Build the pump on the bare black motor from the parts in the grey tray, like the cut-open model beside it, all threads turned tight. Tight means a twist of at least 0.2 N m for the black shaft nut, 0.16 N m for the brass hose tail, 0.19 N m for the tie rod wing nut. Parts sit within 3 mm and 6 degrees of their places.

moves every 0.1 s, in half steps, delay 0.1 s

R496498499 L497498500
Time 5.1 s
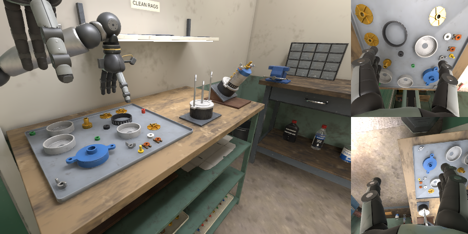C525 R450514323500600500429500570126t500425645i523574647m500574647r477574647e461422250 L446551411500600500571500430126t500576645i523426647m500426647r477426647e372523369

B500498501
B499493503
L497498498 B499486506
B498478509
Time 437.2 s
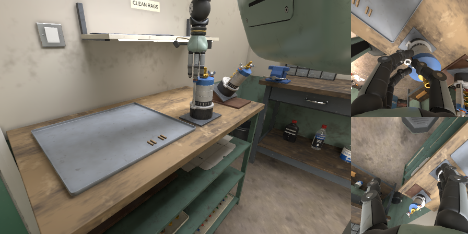C525 R599499401500600500400500497126t500425645i523574647m500574647r477574647e659407358 L523535433500600500517500599014t500513644i523500644m500481648r477500644e475432383

L500498497502538501500
L500498497500492500500
hold
hold
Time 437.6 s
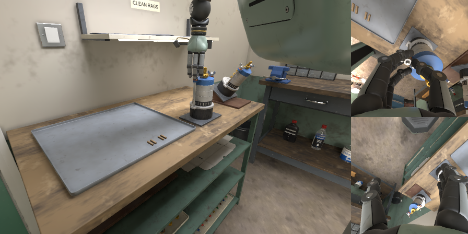C525 R599499401500600500400500497126t500425645i523574647m500574647r477574647e659407358 L523535433500600500520500598013t500512644i523500644m500481648r477500644e475431383

hold
hold
L498498496500510500500
L498498496502516501500
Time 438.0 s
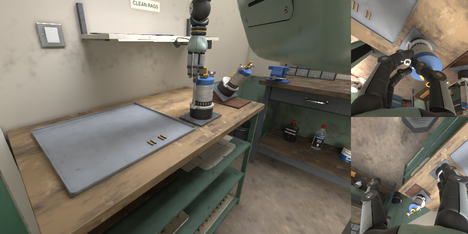C525 R599499401500600500400500497126t500425645i523574647m500574647r477574647e659407358 L523535433500600500522500598013t500512644i523500644m500481648r477500644e475432383

L498498496502514501500
hold
hold
L497498498501502498500t500488495i500501500r500501500
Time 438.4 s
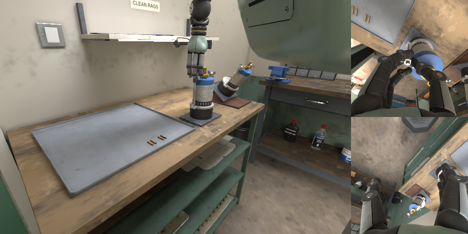C525 R599499401500600500400500497126t500425645i523574647m500574647r477574647e659407358 L523535433500600500527500596014t500513644i523500644m500481648r477500644e475431383

L497498498500498500500t500493497i500496501m500511496r500495501
L498498496502498501500t500503500i500486503m500503498r500486503
L498498496502500501500t500510501i500480503m500498498r500479503
Lt500511501i500482502m500497498r500482502
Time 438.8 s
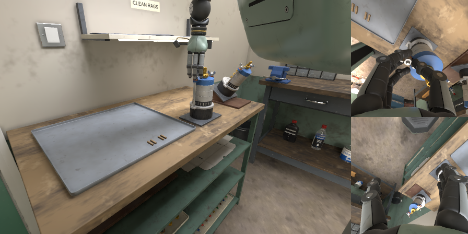C525 R599499401500600500400500497126t500425645i523574647m500574647r477574647e659407358 L523535433500600500524500597015t500514644i523493646m500481648r477493645e475431383

L498496499500506500500t500511501
L498494499500508500500t500508500m500498499
L498488499500508500500t500502500
L497476498t500499500
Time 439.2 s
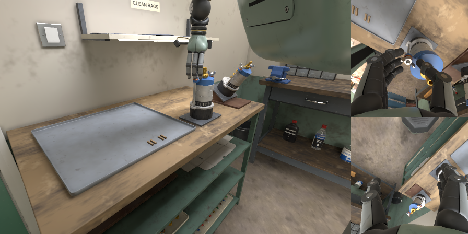C525 R599499401500600500400500497126t500425645i523574647m500574647r477574647e659407358 L523534433500600500527500596030t500525645i523479647m500477646r477479646e475431383

L500462500500496500500
L510448510500464500500m500502500
L523446519500430500500
L532464527502410501500e540506513
